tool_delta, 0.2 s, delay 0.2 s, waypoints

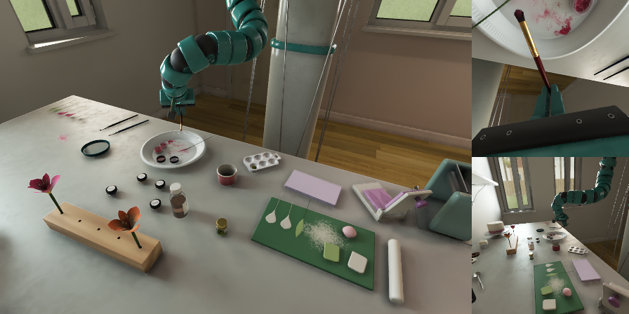R -201 421 819, -9 82 57, -99 0 -17, 5. Camera 519, 1 61 79, 100 -1 0

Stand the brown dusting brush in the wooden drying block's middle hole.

R523512472501513505499
